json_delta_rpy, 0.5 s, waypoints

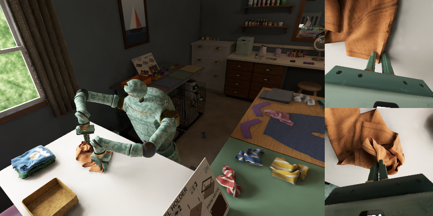R 550 -192 95, 11 1 -99, 72 -69 8, 4. L 609 23 14, 3 -7 -100, -43 90 -8, 17. Base. Camera 1071 877 920, -69 -53 -49, -58 81 -6

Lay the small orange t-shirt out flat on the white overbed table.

{"right": {"position": {"x": 0.0, "y": 0.0, "z": 0.1}, "rotation": {"roll": 0.0, "pitch": 0.0, "yaw": 0.1}, "grip": 0.02}, "left": {"position": {"x": 3.4, "y": -6.4, "z": -0.2}, "rotation": {"roll": 0.1, "pitch": -0.1, "yaw": 0.0}, "grip": 0.06}, "base": {"forward": 0.0, "left": 0.2, "turn_left": 0.0}}
